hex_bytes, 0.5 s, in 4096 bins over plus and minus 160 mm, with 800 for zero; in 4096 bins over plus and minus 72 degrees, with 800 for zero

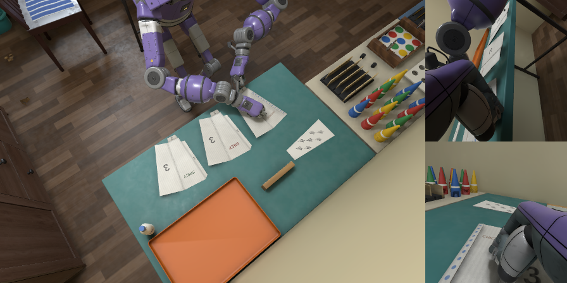R 234 1010 545, 57 80 19, 68 -32 -66, 0, tips 21 44 80, 17 48 125, 6 44 74, -10 40 66. L 136 1008 667, 30 86 -42, 49 24 84, 0, tips 21 -44 80, 18 -46 124, 6 -43 75, -10 -40 66. Base. Camera 1021, 1 93 36, 100 -1 0

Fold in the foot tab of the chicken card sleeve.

800800800800800800FFF80080080080080080080080080080080080072A7BB809800800800FFF8008008007F87EE7FB800800800800800800800800800
